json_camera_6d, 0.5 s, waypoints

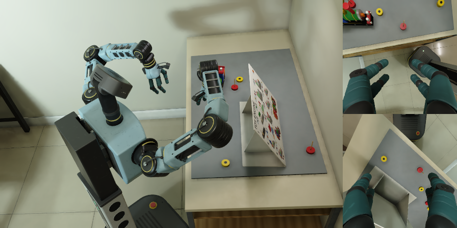R 171 -24 1570, 12 68 72, -60 -53 60, 112, tips 19 -66 131, 19 66 131, -19 66 131, -19 -66 131. L -46 -133 1758, 37 68 64, -22 73 -65, 46, tips 19 31 131, 19 -31 131, -19 -32 131, -19 32 131. Base. Camera 2213, -13 -68 -72
{"right": {"position": [0.171, -0.024, 1.570], "rotation": [-0.789, 0.509, -0.344, -0.602, -0.527, 0.600], "gripper": 0.112, "thumb": [0.019, -0.066, 0.131], "index": [0.019, 0.066, 0.131], "middle": [-0.019, 0.066, 0.131], "ring": [-0.019, -0.066, 0.131]}, "left": {"position": [-0.046, -0.133, 1.758], "rotation": [0.903, -0.102, -0.418, -0.219, 0.728, -0.649], "gripper": 0.046, "thumb": [0.019, 0.031, 0.131], "index": [0.019, -0.031, 0.131], "middle": [-0.019, -0.032, 0.131], "ring": [-0.019, 0.032, 0.131]}, "base": [0.000, 0.000, 0.000]}

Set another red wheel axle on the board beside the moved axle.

{"right": {"position": [0.180, 0.023, 1.620], "rotation": [-0.789, 0.508, -0.345, -0.602, -0.527, 0.600], "gripper": 0.112, "thumb": [0.019, -0.066, 0.131], "index": [0.019, 0.066, 0.131], "middle": [-0.019, 0.066, 0.131], "ring": [-0.019, -0.066, 0.131]}, "left": {"position": [-0.037, -0.087, 1.808], "rotation": [0.902, -0.102, -0.418, -0.219, 0.727, -0.650], "gripper": 0.047, "thumb": [0.019, 0.032, 0.131], "index": [0.019, -0.031, 0.131], "middle": [-0.019, -0.031, 0.131], "ring": [-0.019, 0.031, 0.131]}, "base": [0.000, 0.000, 0.000]}
